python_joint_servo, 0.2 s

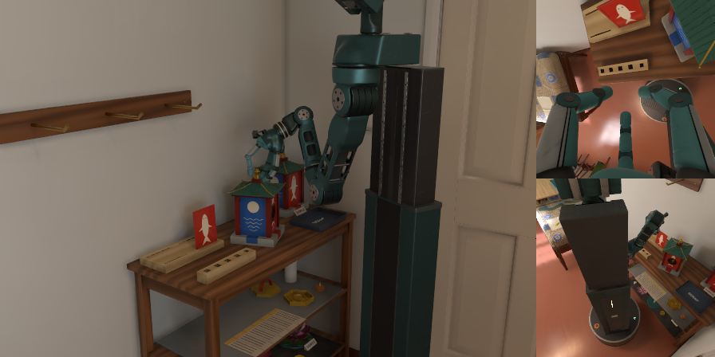R joints 94 19 133 67 -109 154, 209 -333 310, 38 -6 -92, -88 28 -38, 44, tips 0 -31 152, 26 15 152, -26 15 152. Torso joints 738. Base. Camera 1048 1234 782, -47 -84 -26, -87 49 -1
arm.servo_j([1.640, 0.334, 2.317, 1.168, -1.906, 2.690])
arm.gripper.move(0.044)
arm.move_thumb(0.000, -0.031, 0.152)
arm.move_index(0.026, 0.015, 0.152)
arm.move_middle(-0.026, 0.015, 0.152)
torso.move(0.738)
base.move(0.000, 0.000, 0.000)

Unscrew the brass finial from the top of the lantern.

arm.servo_j([1.623, 0.449, 2.217, 0.898, -1.903, 2.781])
arm.move_index(0.026, 0.015, 0.153)
arm.move_middle(-0.026, 0.015, 0.153)
